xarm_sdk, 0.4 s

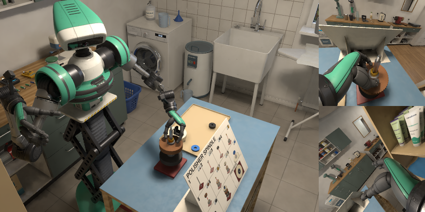R 342 -461 518, 81 49 -32, 51 -86 -3, 96, tips 15 -12 123, 21 106 124, 4 106 125, -13 107 122, -28 104 102. L 522 5 185, 5 -69 -72, -100 -6 -2, 32, tips 15 -14 124, 15 -78 125, 7 -43 73, -10 -40 63, -22 -40 57. Base. Camera 1018 -836 1076, -45 68 -58, 84 55 -2
right.set_servo_cartesian([342.1, -460.7, 518.1, -174.0, -71.5, 25.1])
right.set_gripper_position(850)
right.move_thumb(15.0, -12.0, 123.1)
right.move_index(21.1, 105.6, 124.2)
right.move_middle(3.9, 106.3, 125.3)
right.move_ring(-12.5, 106.7, 121.6)
right.move_little(-28.1, 104.4, 102.2)
left.set_servo_cartesian([521.7, 5.3, 185.0, -178.7, -43.9, -87.4])
left.set_gripper_position(283)
left.move_thumb(15.1, -14.0, 124.1)
left.move_index(14.8, -78.5, 125.2)
left.move_middle(6.7, -43.4, 73.5)
left.move_ring(-10.1, -40.3, 62.9)
left.move_little(-21.7, -39.6, 57.3)
base.move(0.0, 0.0, 0.0)

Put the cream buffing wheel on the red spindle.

right.set_servo_cartesian([342.1, -460.5, 518.1, -174.0, -71.5, 25.1])
left.set_servo_cartesian([515.2, 49.0, 194.8, -178.6, -43.9, -86.9])
left.set_gripper_position(286)
left.move_thumb(15.6, -13.5, 124.0)
left.move_index(14.6, -78.8, 125.1)
left.move_middle(6.7, -43.6, 74.0)
left.move_ring(-10.1, -40.3, 64.9)
left.move_little(-21.3, -39.1, 58.6)
